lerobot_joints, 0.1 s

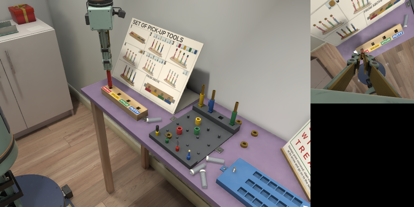R joints 14 29 133 0 19 24, 558 -131 148, 0 0 -100, -61 -79 0, 9. Torso joints 146. Camera 74 -961 637, 54 59 -59, 74 -67 1
{"j1.pos": 13.9, "j2.pos": 28.7, "j3.pos": 132.7, "j4.pos": -0.3, "j5.pos": 18.7, "j6.pos": 23.9, "grip.pos": 5, "t1.pos": 146.4}

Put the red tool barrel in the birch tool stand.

{"j1.pos": 14.0, "j2.pos": 28.6, "j3.pos": 132.6, "j4.pos": -0.1, "j5.pos": 18.7, "j6.pos": 23.6, "grip.pos": 0, "t1.pos": 146.4}
